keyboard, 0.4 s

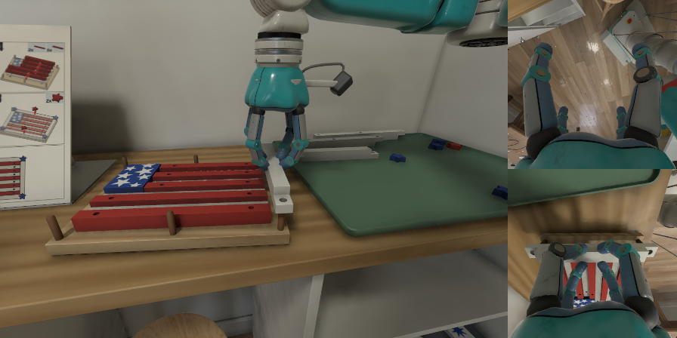R 29 126 318, -1 100 0, -66 0 -75, 25, tips 0 -18 122, 19 0 123, 0 20 122, -20 0 122. L -353 -1 -44, 0 100 0, 79 0 62, 126, tips 0 73 123, 73 0 123, 0 -73 123, -73 0 123. Base. Head -38 24. Camera 202, 0 41 91, 100 0 0

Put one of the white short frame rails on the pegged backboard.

R> f9 x15 thumb 0 -2 1 index 1 1 1 middle 1 2 1 ring 0 1 0
